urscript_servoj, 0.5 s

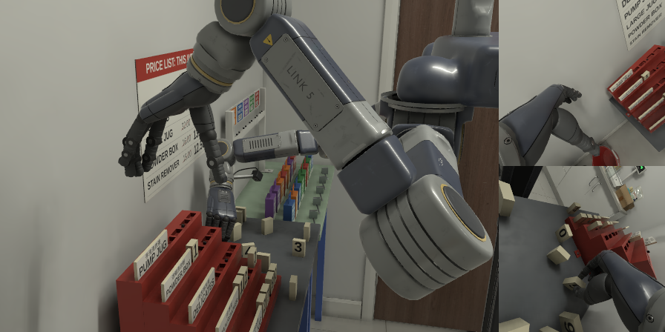R joints 17 63 -70 38 98 -83 -119, 562 -75 47, 18 15 -97, -61 79 0, 5, tips 15 32 125, 16 60 126, 6 44 74, -10 40 66, -21 39 60. L joints 92 89 -44 104 92 -99 11, 373 418 411, 0 0 -100, -100 0 0, 96, tips 15 12 123, 21 -106 124, 4 -106 125, -13 -107 122, -28 -104 102. Torso joints 633. Base. Camera 44 961 610, 37 -88 -30, -92 -39 0
servoj([0.2882, 1.1023, -1.2234, 0.6668, 1.7107, -1.4484, -2.0703]) # right
rq_move(241) # right
set_thumb([0.015, 0.032, 0.125]) # right
set_index([0.016, 0.060, 0.126]) # right
set_middle([0.006, 0.044, 0.074]) # right
set_ring([-0.010, 0.040, 0.066]) # right
set_little([-0.021, 0.039, 0.060]) # right
servoj([1.6105, 1.5447, -0.7696, 1.8079, 1.6120, -1.7224, 0.1952]) # left
rq_move(0) # left
set_thumb([0.015, 0.012, 0.123]) # left
set_index([0.021, -0.106, 0.124]) # left
set_middle([0.004, -0.106, 0.125]) # left
set_ring([-0.013, -0.107, 0.122]) # left
set_little([-0.028, -0.104, 0.102]) # left
set_torso([0.633])
set_base([0.000, 0.000, 0.0000])

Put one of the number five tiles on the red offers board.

servoj([0.3286, 1.0918, -1.2213, 0.7403, 1.6942, -1.4202, -1.9856]) # right
rq_move(255) # right
set_thumb([0.016, 0.040, 0.122]) # right
set_index([0.018, 0.051, 0.123]) # right
set_middle([0.006, 0.044, 0.071]) # right
set_ring([-0.010, 0.040, 0.063]) # right
set_little([-0.021, 0.039, 0.057]) # right
servoj([1.6107, 1.5449, -0.7692, 1.8088, 1.6124, -1.7226, 0.1959]) # left
